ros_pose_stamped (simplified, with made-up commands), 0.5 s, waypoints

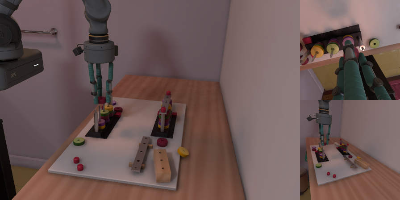R 413 80 149, 0 1 -100, 50 -87 -1, 34. Base. Camera 722 -754 504, -15 91 -38, 98 17 3
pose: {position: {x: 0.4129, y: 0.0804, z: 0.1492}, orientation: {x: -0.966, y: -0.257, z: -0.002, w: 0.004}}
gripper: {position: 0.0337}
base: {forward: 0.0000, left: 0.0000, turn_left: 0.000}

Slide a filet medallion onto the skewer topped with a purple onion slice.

pose: {position: {x: 0.4022, y: 0.0827, z: 0.1080}, orientation: {x: -0.966, y: -0.258, z: -0.002, w: 0.004}}
gripper: {position: 0.0281}
base: {forward: 0.0000, left: 0.0001, turn_left: 0.000}
